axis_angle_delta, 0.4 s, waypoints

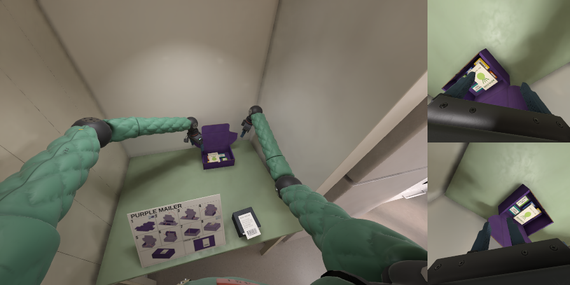R 979 -295 239, 13 24 -96, -89 46 -1, 35. L 924 50 187, 1 -12 -99, 74 67 -7, 98. Base. Head -5 41. Camera 154 -8 914, 74 -6 -67, -8 -100 0

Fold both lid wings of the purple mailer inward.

right position: 4.1 0.4 1.3; rotation: 0.17 -0.01 0.99 24.5
left position: 1.7 6.2 2.8; rotation: -0.64 -0.26 -0.73 25.1
base: 0.0 0.0 0.0
